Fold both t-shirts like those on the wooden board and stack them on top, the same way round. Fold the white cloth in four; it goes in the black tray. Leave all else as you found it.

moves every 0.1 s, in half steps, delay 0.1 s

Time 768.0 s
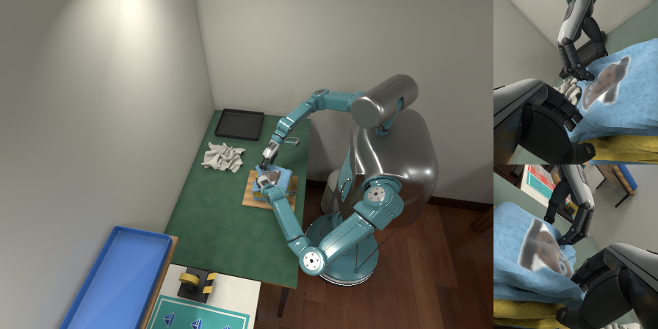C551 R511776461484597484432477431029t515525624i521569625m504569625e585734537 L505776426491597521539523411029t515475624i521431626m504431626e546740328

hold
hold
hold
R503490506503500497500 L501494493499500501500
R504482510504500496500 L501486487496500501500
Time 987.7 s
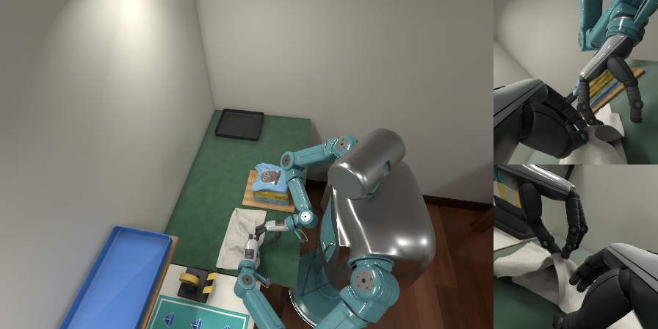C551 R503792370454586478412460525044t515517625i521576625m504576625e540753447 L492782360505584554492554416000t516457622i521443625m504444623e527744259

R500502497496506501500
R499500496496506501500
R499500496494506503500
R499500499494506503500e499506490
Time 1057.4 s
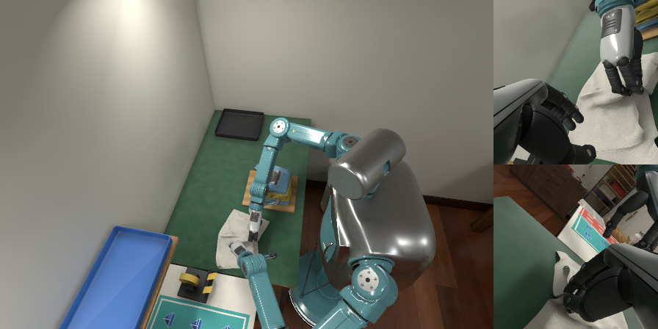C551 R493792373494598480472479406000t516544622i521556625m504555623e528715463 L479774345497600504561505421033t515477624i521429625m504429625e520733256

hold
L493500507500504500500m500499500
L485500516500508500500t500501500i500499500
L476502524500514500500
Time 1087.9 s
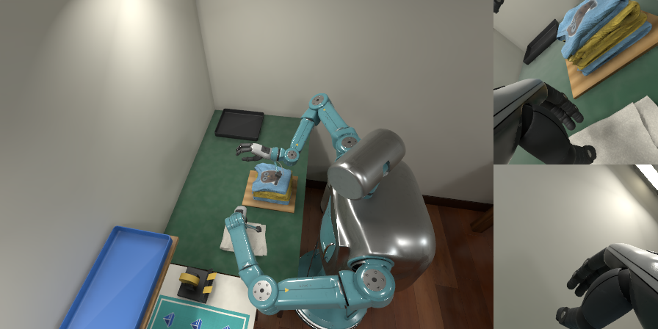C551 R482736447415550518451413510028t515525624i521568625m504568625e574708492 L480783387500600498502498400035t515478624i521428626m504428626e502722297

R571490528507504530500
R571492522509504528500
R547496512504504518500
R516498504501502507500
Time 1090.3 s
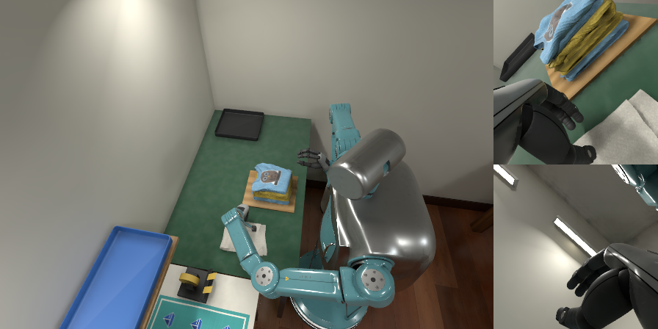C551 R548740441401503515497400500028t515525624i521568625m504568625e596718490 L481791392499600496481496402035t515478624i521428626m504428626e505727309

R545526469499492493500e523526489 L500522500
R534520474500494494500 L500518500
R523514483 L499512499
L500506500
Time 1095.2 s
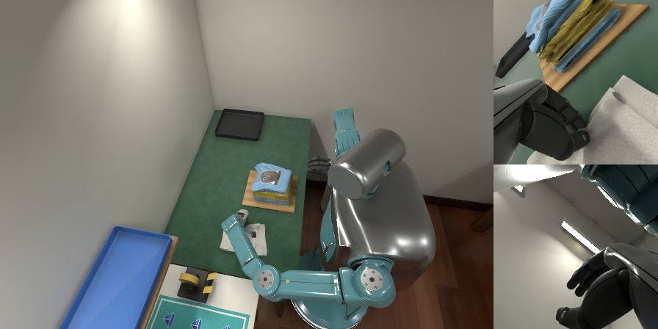C551 R558745434401508510492400500028t515525624i521568625m504568625e601724488 L480797390499600496481496402002t517459622i520442625m504442625e506731308

L500500494
L499492493
L499482493499498499500t500491497i500509497
L497472494
L497470494
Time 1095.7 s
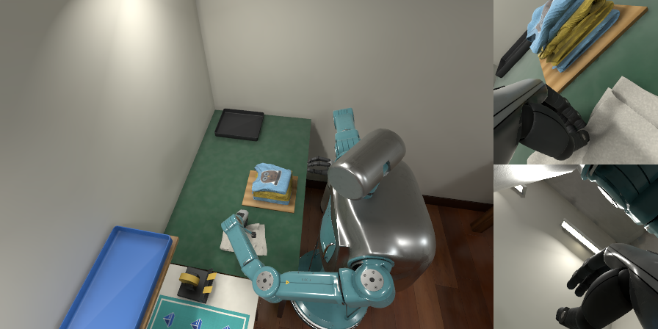C551 R557745434401508510492400500028t515525624i521568625m504568625e601724488 L480796388499600495482495402000t517458622i520443624m504445624e506730306

L497470494503500500500i500510497
L497470494m500502499
L497472494504500499500t500490496
L499474493
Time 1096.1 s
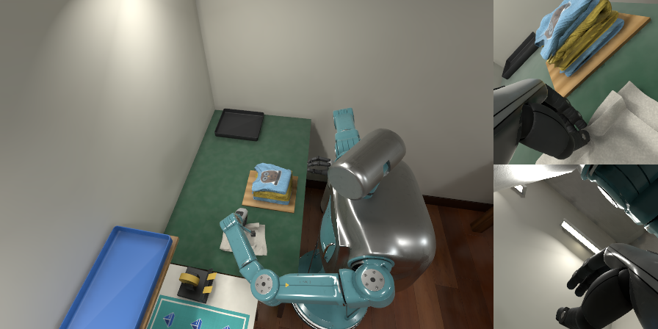C551 R558745434401508510492400500028t515525624i521568625m504568625e601724488 L480789387499600497482497402000t517458622i521444625m504446623e504727303

L497478492i499510496m500502500
L497480494501500499500
L497486497
L497494497t500489496m500502499
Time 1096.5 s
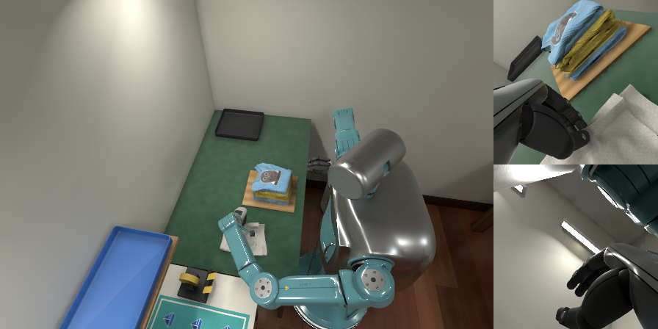C551 R558745434401508510492400500028t515525624i521568625m504568625e601724488 L479784386500600498482498402000t517458622i521444625m504447624e503725301

hold
hold
hold
L501500501501500501500
hold
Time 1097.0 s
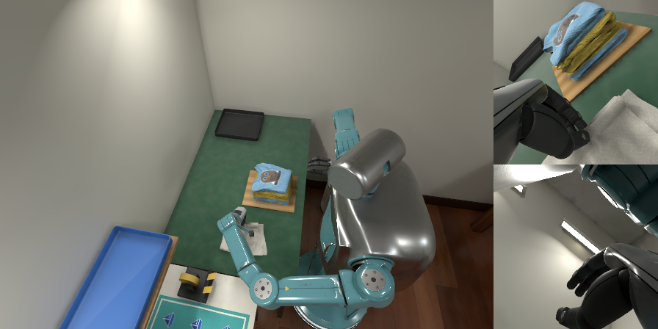C551 R558745434401508510492400500028t515525624i521568625m504568625e601724488 L479783386501600498482499402000t517458622i521444625m504447623e503725300

L500496500
L500488500
L500478500
L499470501
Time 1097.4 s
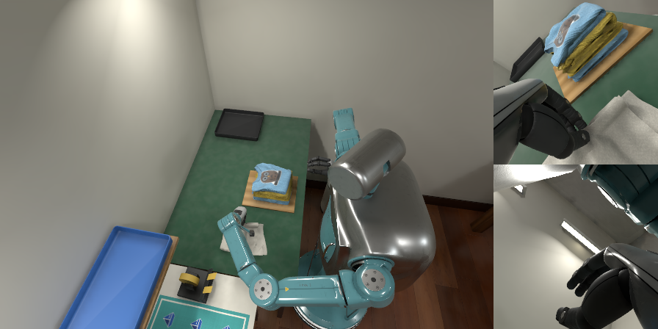C551 R558745434401508510492400500028t515525624i521568625m504568625e601724488 L479782386500600499482499402000t517458622i521444625m504447623e503725300

L496464501501498499500e493478496
L496462501503498500500e493476493
L497464503
L497464503
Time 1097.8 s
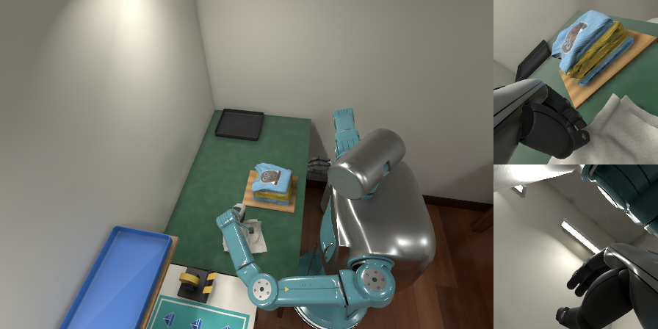C551 R558745434401508510492400500028t515525624i521568625m504568625e601724488 L479775386500600500483500401000t517458622i521443625m504447623e502721299

L496464504501498499500
L494466503503496500500
L493466504503496500500
L493466504503496500500
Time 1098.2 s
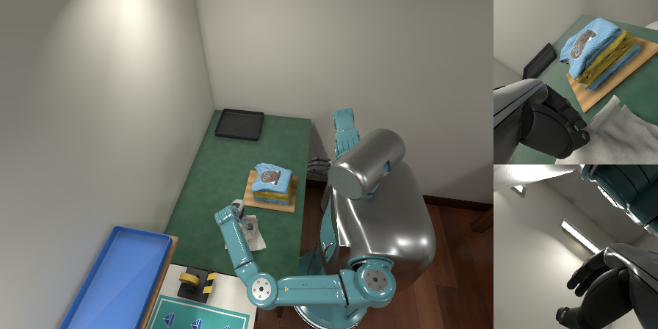C551 R558745434401508510492400500028t515525624i521568625m504568625e601724488 L478768387500600501484501401000t517458622i521443625m504447623e501717298

L492464506503496500500
L490466507503496500500
L489466509501496499500
L489466509501496499500
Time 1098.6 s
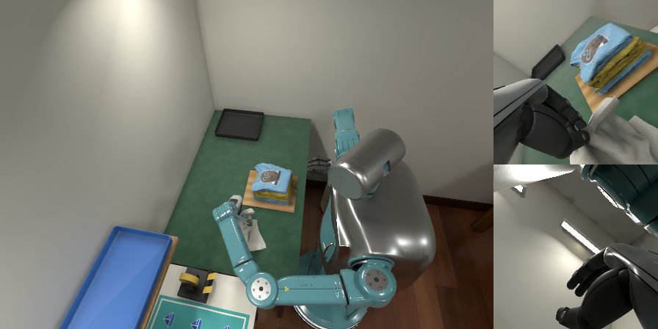C551 R558745434401508510492400500028t515525624i521568625m504568625e601724488 L476761388500600503487503401000t517458622i521443625m504447623e500714299

L489468509503498500500
L489472509503498500500
L490476507503498500500
L492480506
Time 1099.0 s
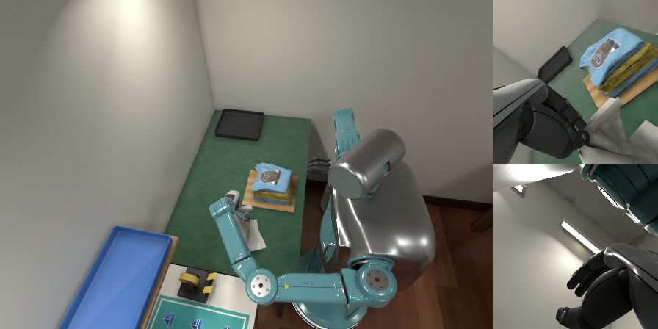C551 R558745434401508510492400500028t515525624i521568625m504568625e601724488 L473754390500600505489505401000t517458622i521443625m504447623e500711301

L496488504
L499496501500498500500
L500500500
hold
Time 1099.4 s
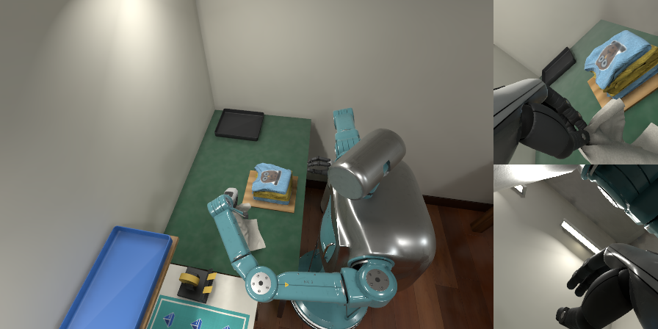C551 R558745434401508510492400500028t515525624i521568625m504568625e601724488 L472751391500600506490506401000t517458622i521443625m504447623e500710302

hold
hold
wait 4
L499500499e499494496
L499500496e499494493 B500500498
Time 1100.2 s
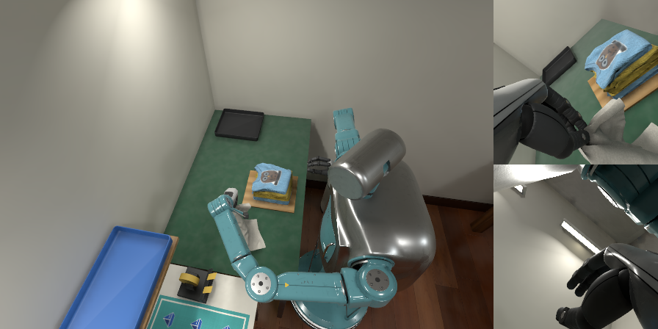C551 R558745434401508510492400500028t515525624i521568625m504568625e601724488 L472751391500600505491505401000t517458622i521443625m504447623e500710301

L497500489500498500500e500496486 B500500495
L497498486500496500500 B500500492
L496498482500496500500 B500500489
L494500477500496500500 B500500487
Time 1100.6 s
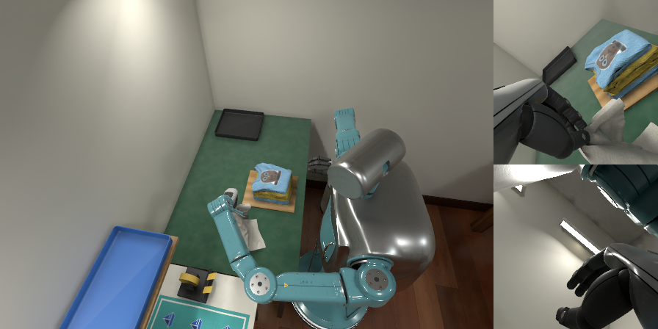C551 R559745435401508511492400501028t515525624i521568625m504568625e603724488 L472751390500600506491506401000t517458622i521443625m504447623e499709300

L491500472500494500500 B500500485
L491500469500492500500 B500500483
L490500465500492500500 B500500482
L490500462500492500500 B500500481
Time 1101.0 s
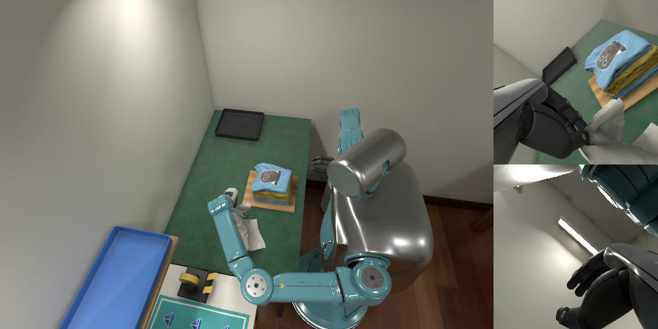C551 R562745436402508516492400501028t515525624i521568625m504568625e609724487 L472751391500600506490506401000t517458622i521443625m504447623e496709299

L490500462500490500500 B500500479
L490500459500490500500 B500500478
L490500459500492500500 B500500477
L488500458500492500500 B500500477
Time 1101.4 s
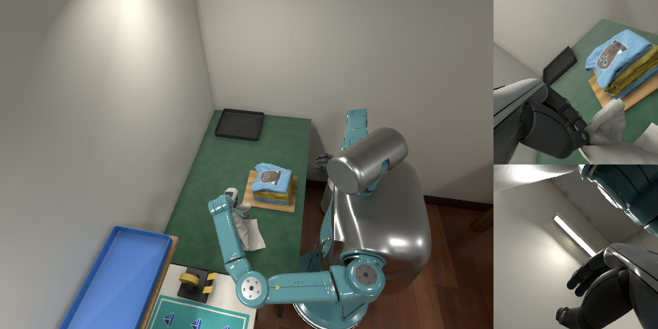C551 R567745439403508522492400501028t515525624i521568625m504568625e617724486 L472751391500600506491506401000t517458622i521443625m504447623e493710298

L488500458499490499500e503494458 B500500477
L488500458499490499500e504492456 B500500478
L490500459500490500500 B500500478
L490500462500492500500 B500500479
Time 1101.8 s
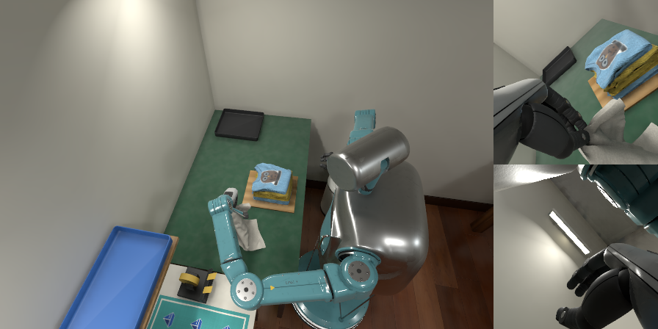C551 R573745441405508529492400502028t515525624i521568625m504568625e626724485 L472751391500600505491505401000t517458622i521443625m504447623e489709296

L491500463500492500500 B500500481
L491500466500492500500 B500500482
L493500470500494500500 B500500484
L494500475500494500500 B500500486
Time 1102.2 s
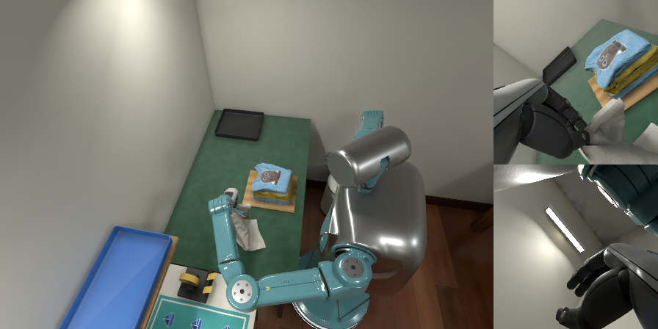C551 R579745442407508535492400502028t515525624i521568625m504568625e634724483 L472751390500600506491506401000t517458622i521443625m504447623e486709295

L493500479 B500500488
L494500483499496499500 B500500491
L496500487 B500500493
L497500492500498500500 B500500496
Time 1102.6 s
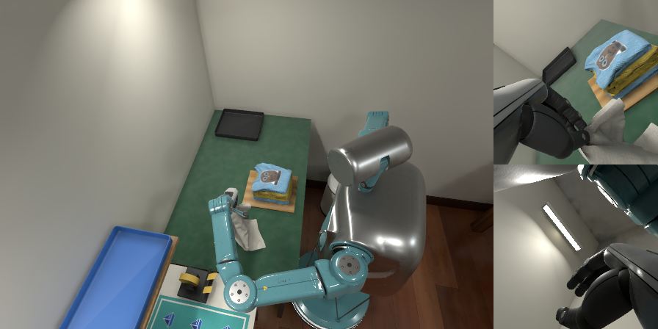C551 R582745443408508538492400503028t515525624i521568625m504568625e639724481 L472751391500600505490505401000t517458622i521443625m504447623e485709295

hold
hold
hold
hold
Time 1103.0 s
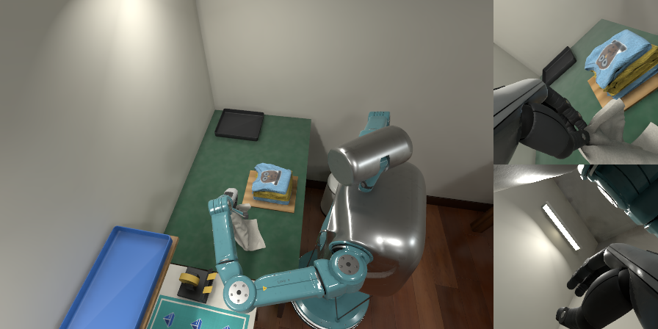C551 R582745443408508539492400503028t515525624i521568625m504568625e640724481 L472751390500600505491505401000t517458622i521443625m504447623e485709295

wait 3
R483500500499496499500t500499500i500501500m500501500
R462500499500494497500t500498500i500502500m500502500
R441500498499490496500
R428500496499488496500t500497500i500503500m500503500
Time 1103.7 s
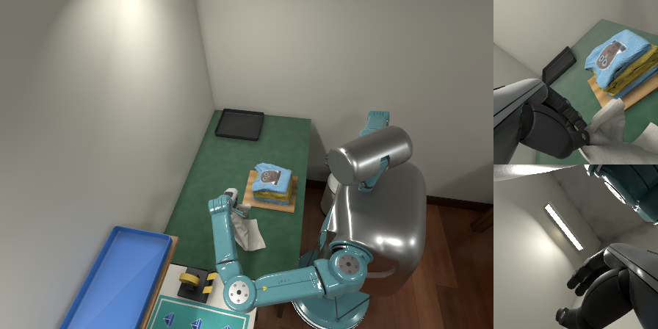C551 R577746442407509536491400503030t515524624i521569625m504570625e639724482 L472751390500600505491505401000t517458622i521443625m504447623e485709295

R424500495499486493500m500502500
R425500491499486493500t500497500i500502500m500502500
R428500488499484493500i500502500m500502500
R431502485497484494500t500497500i500502500m500502500
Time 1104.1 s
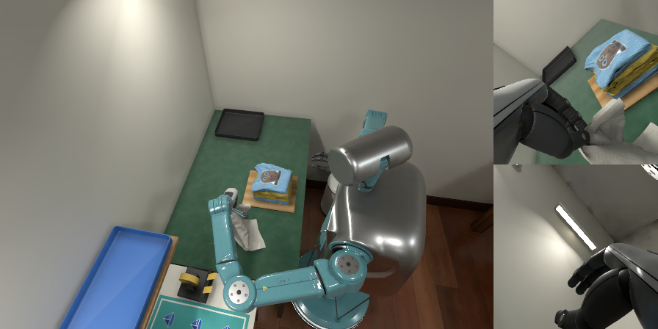C551 R561746440405514527487401503036t515521624i521572625m504572625e636725483 L472751390500600505491505401000t517458622i521443625m504447623e484709295

R433502482497486494500i500502500m500502500
R438502481499486493500t500498500i500502500m500502500
R442502479499484493500t500498500i500502500m500502500
R445502476499484493500t500498500i500502500m500502500
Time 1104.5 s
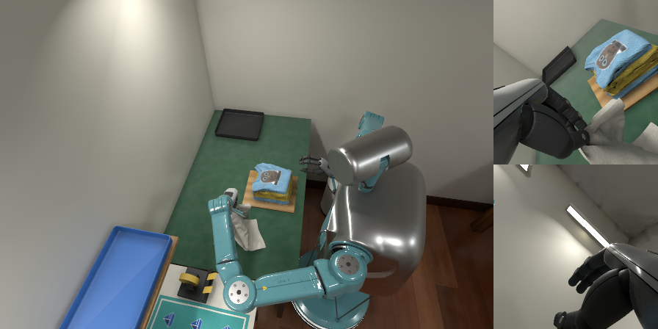C551 R547746436403518517482402502040t515519624i521575625m504575626e632728483 L472751390500600505491505401000t517458622i521443625m504447623e484709295

R450502471500484492500
R455502469500484489500
R456506462501482484500
R454510455503480480500
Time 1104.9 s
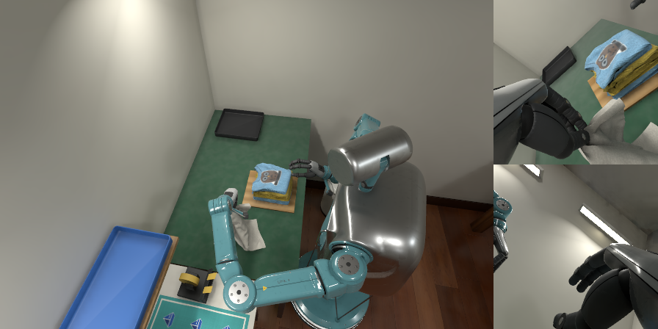C551 R537747430403525506475403500043t515518624i521576625m504576626e629732483 L472751390500600505491505401000t517458622i521443625m504447623e484709295

R453512448503480480500
R454514444503480480500
R456518439504480479500e462536490
R456520437504480479500e455536489
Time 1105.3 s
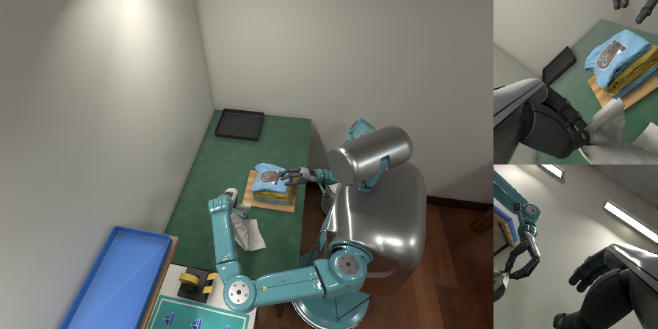C551 R527750418408538493462408494044t515518624i521576625m504576626e624738481 L472751390500600505491505401000t517458622i521443625m504447623e484709295

R456522437503480480500e452538486
R460522438503478480500
R464524442504478479500
R467524445504480479500
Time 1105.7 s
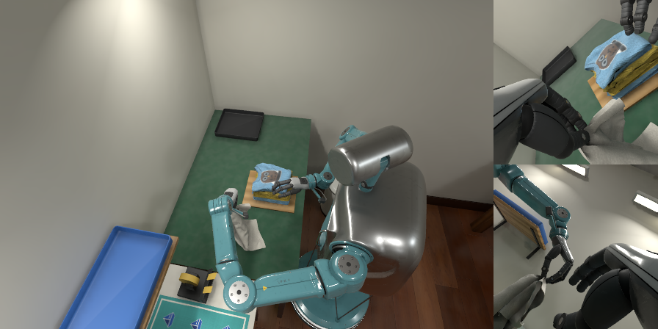C551 R519755405416551482451414485044t515517624i521576625m504576626e614746478 L472751390500600505491505401000t517458622i521443625m504447623e485709295

R471526452503480480500
R477524461503480480500
R481524473504482479500
R486522480507484479500
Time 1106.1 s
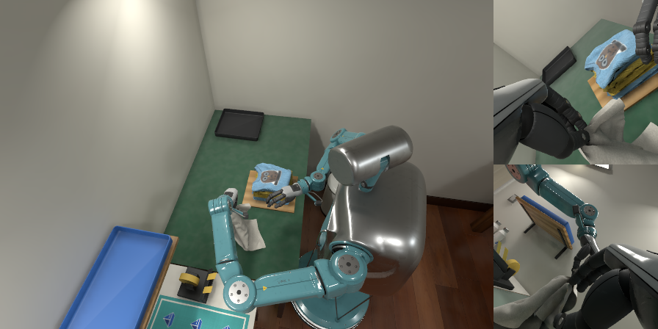C551 R514761395428563472442422476044t515517624i521576625m504576626e603749476 L472751390500600505491505401000t517458622i521443625m504447623e485709295

R489522486514486480500
R493522487517488480500
R494524489518488482500
R496524490518488482500
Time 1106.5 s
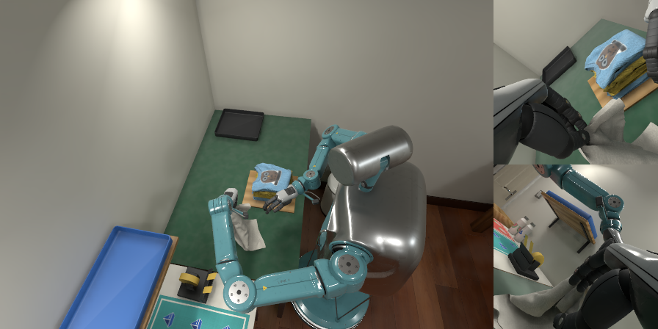C551 R512766392440575473434435462044t515517624i521576625m504576626e593745479 L472751390500600505491505401000t517458622i521443625m504447623e485709295

R494524492518490482500e445466507
R494526492518490482500
R493526493520490480500
R496524493520490480500
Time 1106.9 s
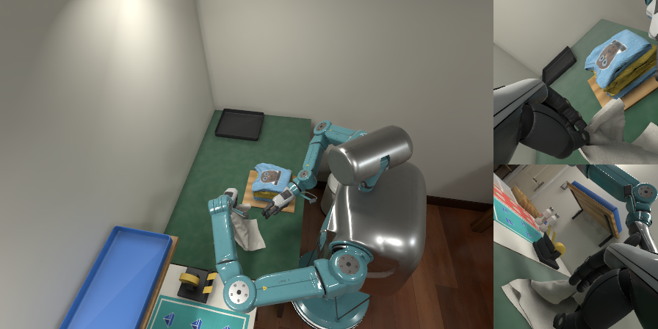C551 R512772390453586479430449449044t515517624i521576625m504576626e582739480 L472751390500600505491505401000t517458622i521443625m504447623e485709295

R494522494518490482500
R494520497518490482500
R493518499520490483500
R493518501523492486500
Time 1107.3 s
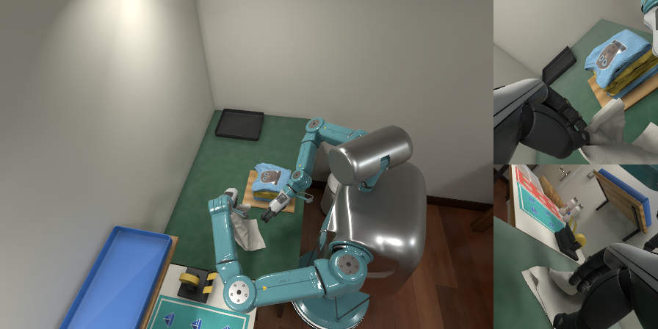C551 R511777390466593489429467438044t515517624i521576625m504576626e571732478 L472751390500600505491505401000t517458622i521443625m504447623e485709295

R494516509523492489500
R494516514524492490500
R493514518524492490500
R493512518523494491500
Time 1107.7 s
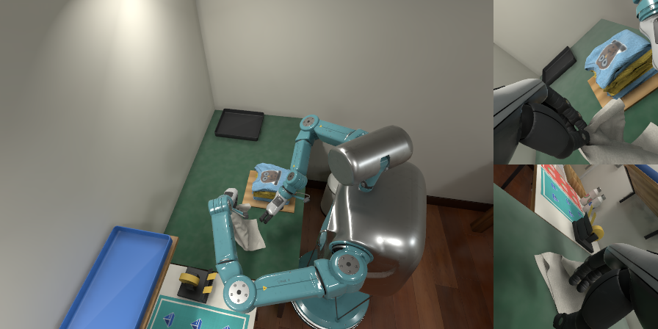C551 R510781392474596504431484430044t515517624i521576625m504576626e563726476 L472751390500600505491505401000t517458622i521443625m504447623e485709295

R494508517517496494500
R497504514510496496500e486478497
R499502507506498497500
hold
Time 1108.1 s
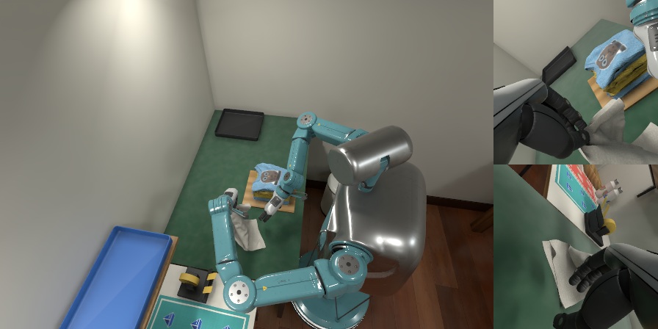C551 R509783396477597513433494426044t515517624i521576625m504576626e559720475 L472752390500600505491505401000t517458622i521443625m504447623e485709295

hold
hold
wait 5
R500498503496506501500
R501496507489512503500
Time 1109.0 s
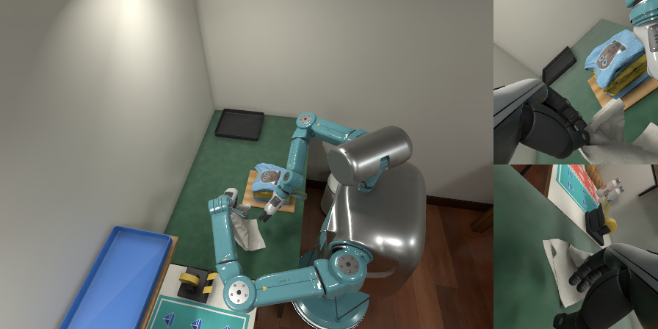C551 R509783396478596514432495426044t515517624i521576625m504576626e558720475 L472751390500600505491505401000t517458622i521443625m504447623e484709295

R500494511484520504500
R500494514482526504500
R500494514479528504500
R503494514477528506500
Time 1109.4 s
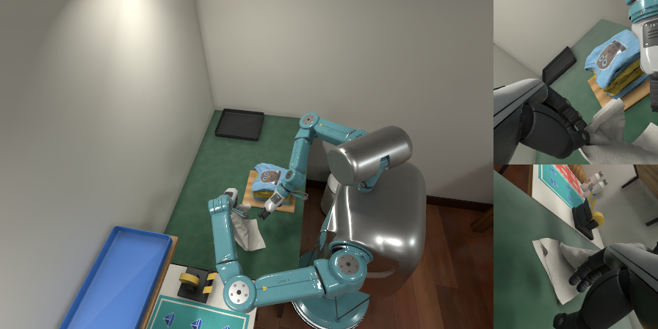C551 R509781398477597507424486437044t515517624i521576625m504576626e564724477 L472751390500600506491505401000t517458622i521443625m504447623e484709295

R502494516477528506500
R502492516479528504500
R500492514479528504500
R501492513479528507500e533522504
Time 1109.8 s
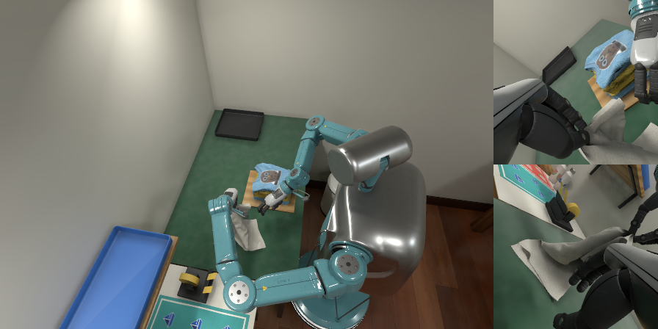C551 R509780400474596496413475457044t515517624i521576625m504576626e572731480 L472751390500600506491506401000t517458622i521443625m504447623e484709295

R501494513479528507500
R503494514479528504500
R503494511480526503500
R501494510482522504500
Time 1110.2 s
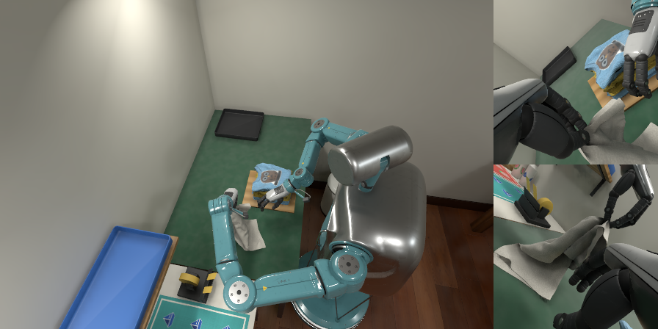C551 R509778403468594487408466480044t515517624i521576625m504576626e579735480 L472751390500600506491506401000t517458622i521443625m504447623e485709295

R500496508487518504500
R501498507492512503500
R500500503496506501500
R500500500
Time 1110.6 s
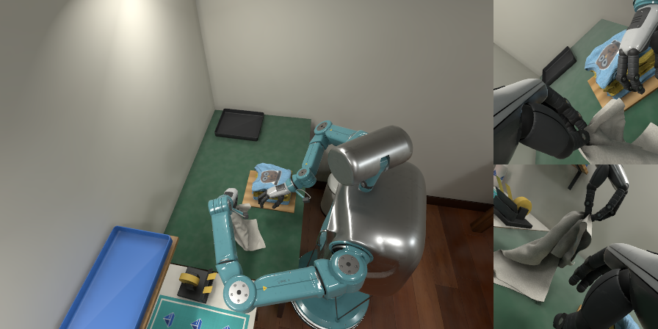C551 R509777404464592482407463496044t515517624i521576625m504576626e583739480 L472751390500600505491505401000t517458622i521443625m504447623e485709295

hold
R500500500500500500500
hold
R499502496
R494504492501500496500
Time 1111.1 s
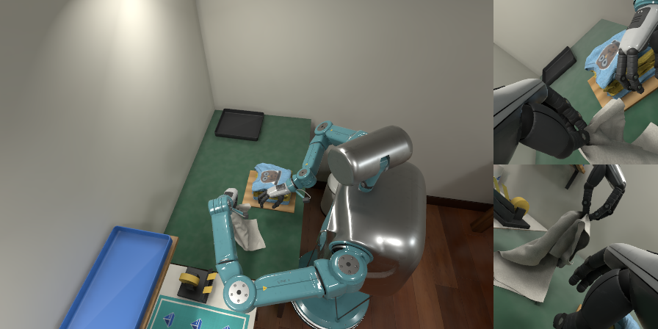C551 R509777404464591482407463497044t515517624i521576625m504576626e583739480 L472751390500600505491505401000t517458622i521443625m504447623e485709295

R490508484504502490500t501503500i500498500m500498500
R484512482507502487500t501507499i500495499m500497499
R481516479507502487500t500502500i500498500m500499500
R479516479507502487500t500506499i500496499m500497499
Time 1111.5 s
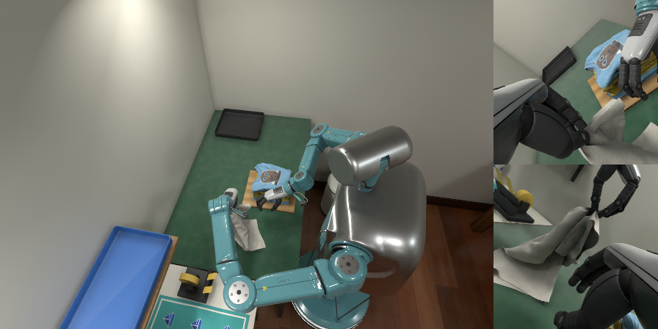C551 R507779401470594485405469497037t515521624i521573625m504574625e578741477 L472751390500600505491505401000t517458622i521443625m504447623e485709295

R477516480507502487500t500499500i500501500m500499500
R477518483507502487500t500504500i500497500m500498500e455496475
R477520483507502484500t500498501i500501501m500501501
R476520485507502484500t500504500i500497500m500499500
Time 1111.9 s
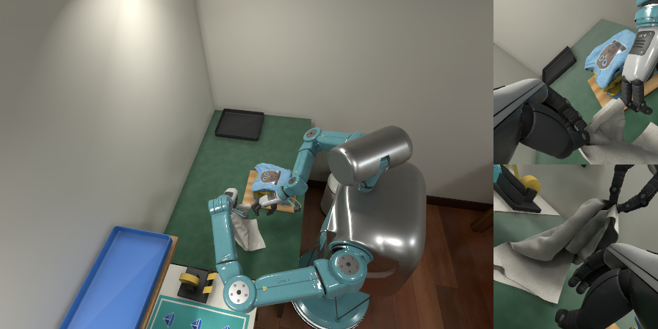C551 R503783398479597490402478497033t515524624i521572625m504573625e569741471 L472751390500600505491505401000t517458622i521443625m504447623e484709295

R473520485507502487500t500499500i500499500m500498500
R472520486507502487500t500503500i500498500
R470522487507500487500t500499500i500500501
R469524489507500487500i500500501
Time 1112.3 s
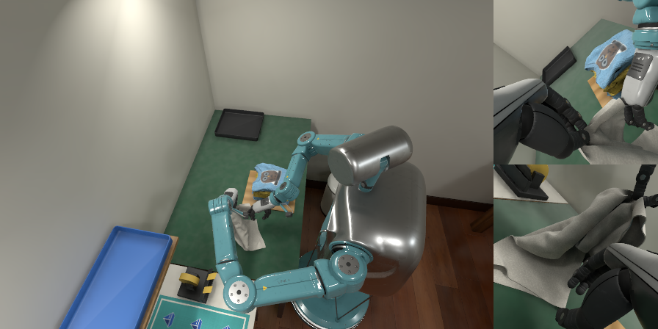C551 R498788394489599496401489498031t515525624i521570625m504571625e560741465 L472751390500600505491505401000t517458622i521443625m504447623e484709295

R473524490506500489500i500501500
R484526493504500493500i500500499
R493524496501500496500
R499522499
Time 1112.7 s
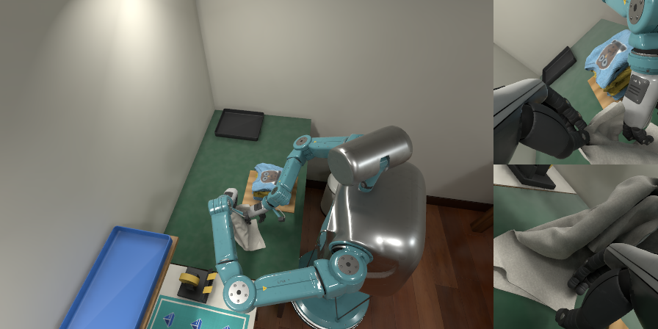C551 R493793393496600500400496497032t515524624i521570625m504571625e555741459 L472751390500600505491505401000t517458622i521443625m504447623e484709295

R499514501
hold
hold
hold
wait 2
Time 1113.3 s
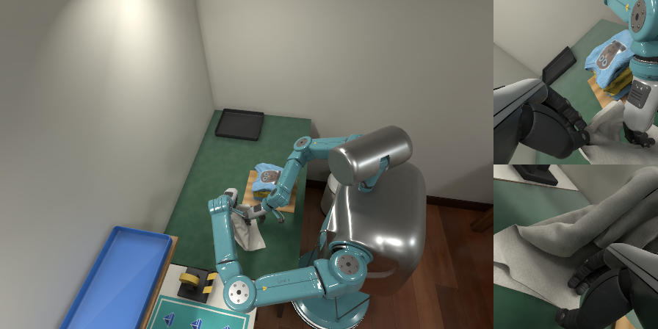C551 R493796393497600499400497497032t515524624i521570625m504571625e556742458 L472751390500600505491505401000t517458622i521443625m504447623e485709295

R500502500
R500504500
R500504500
R499504499
R500506500
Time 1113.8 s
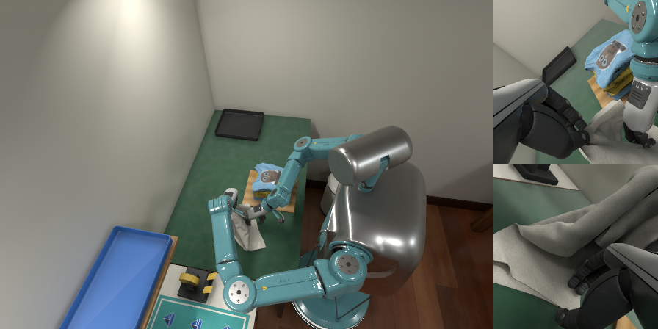C551 R493796393497600499400496497032t515524624i521570625m504571625e556743458 L472751390500600505491505401000t517458622i521443625m504447623e485709295

R500508500
R500508500
R500508500
hold
Rt500500501
